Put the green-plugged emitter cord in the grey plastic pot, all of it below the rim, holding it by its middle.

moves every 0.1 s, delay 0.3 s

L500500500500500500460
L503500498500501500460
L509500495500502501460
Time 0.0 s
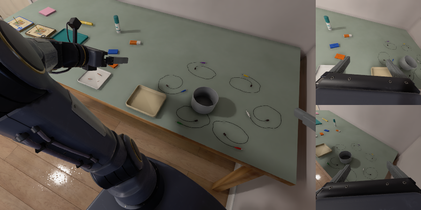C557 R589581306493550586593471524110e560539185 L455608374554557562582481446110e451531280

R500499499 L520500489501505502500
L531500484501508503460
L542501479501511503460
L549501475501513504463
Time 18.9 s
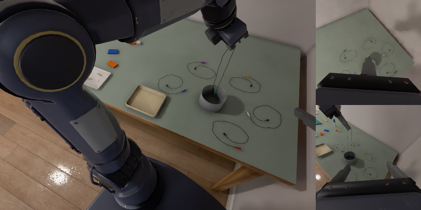C557 R589581306494550586593471524110e559539185 L550587358551582526544500410000e463530288

L501520469e504499477
L502522473e507500478
L501527482e507501489
L499532497e510501503
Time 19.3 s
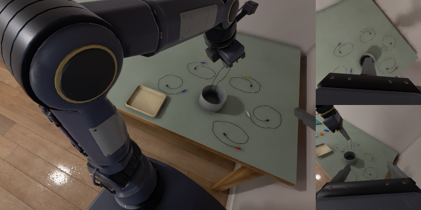C557 R589581306493550586593471524110e560539185 L551599351545586522544500410000e471530285

L498533511e514501514
L498533520e519502521
L499529523e520504524
L498526528e524506523
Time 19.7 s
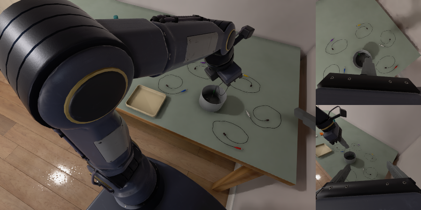C557 R589581306493550586593471524110e560539186 L551611346545586522544500410000e474530280

L498522529500500500500e527508519
L500523523e529509515
L501526512e527509511
L502530498e525509505
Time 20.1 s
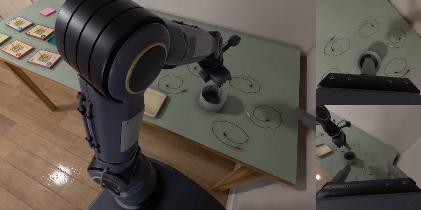C557 R589581306494550586593471524110e559539185 L551623357545587522545500410000e483531289

L502533490e523508502
L502532488e519508503
L501528492e516508506
L500520496e511507506
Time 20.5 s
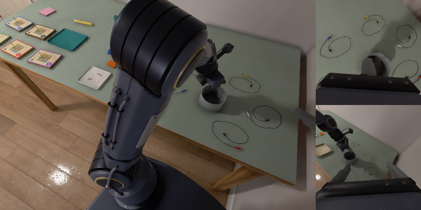C557 R589582306493550586593471524110e559539185 L551635360545587522544500410000e494535294

L499512498e508504505
L499505499
hold
hold
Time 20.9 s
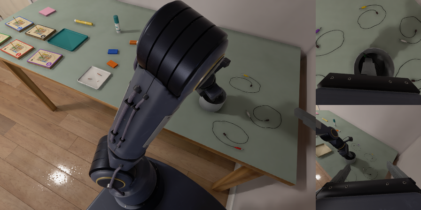C557 R588581306493550586593471524110e559538185 L552646358545587522545500410000e502538296

hold
hold
hold
hold
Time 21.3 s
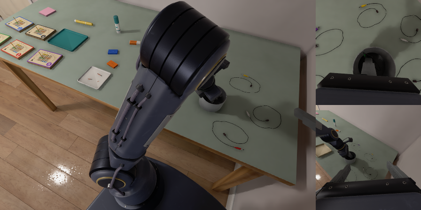C557 R589582306493550586593471524110e559539185 L552647358545587522545500410000e503539297

hold
hold
hold
hold
